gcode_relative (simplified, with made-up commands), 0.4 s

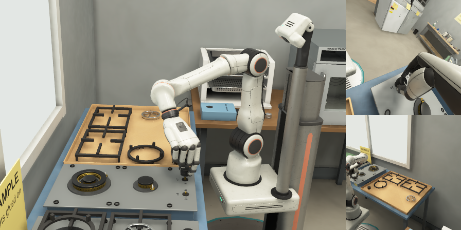R 380 247 898, 0 1 -100, -42 91 1, 15, tips 21 42 176, 21 93 178, 9 64 90, -14 61 80, -32 59 72. Base. Camera 693 1607 1676, -17 -91 -38, -98 17 3

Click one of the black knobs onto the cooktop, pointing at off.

G91 G1 X-0.2 Y-1.2 Z-0.6 A0.0 B0.0 C0.0 S0.0
